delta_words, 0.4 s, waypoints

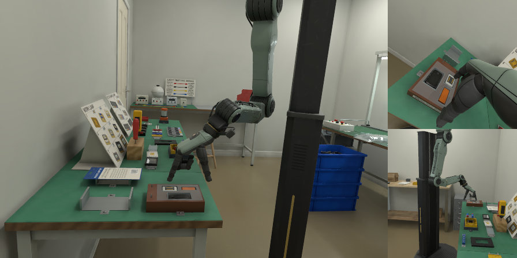R 4 333 854, 1 100 0, -99 1 -12, 80, tips 20 -12 148, 20 122 150, 8 52 89, -14 48 80. Base. Camera 410, 1 19 98, 100 -6 0

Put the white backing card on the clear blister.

R left 12 up 18 away 8 tipaway 2 ccw 12 tipright 4 close 20t500512501i500483501m500500500r500500500 B500500500
